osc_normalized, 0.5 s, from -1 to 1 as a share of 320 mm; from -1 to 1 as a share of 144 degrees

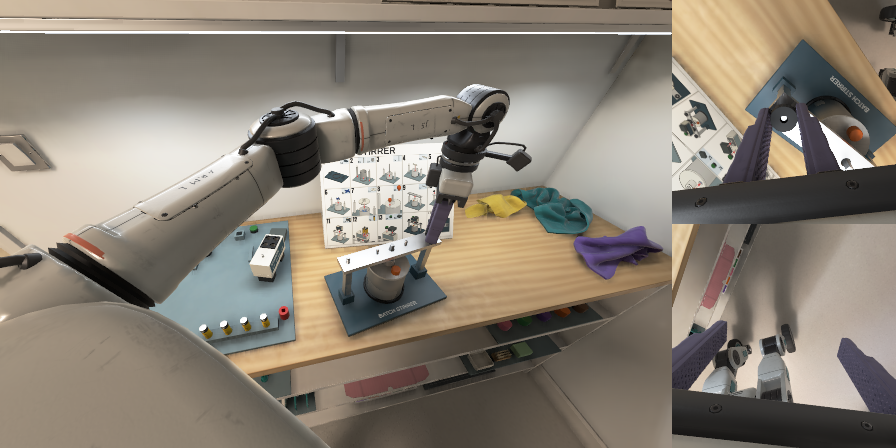R 360 -280 1129, 0 0 -100, -43 -90 0, 128. L 582 68 1017, 0 0 -100, -98 -21 0, 29. Base. Head 33 40. Camera 141 46 1363, 64 42 -64, 54 -84 0

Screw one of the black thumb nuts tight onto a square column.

[0.000, 0.000, 0.000, 0.000, 0.000, 0.000, -1.00, 0.001, -0.003, 0.000, 0.000, 0.000, -0.229, 1.00, 0.000, 0.000, 0.000, 0.000, 0.000]
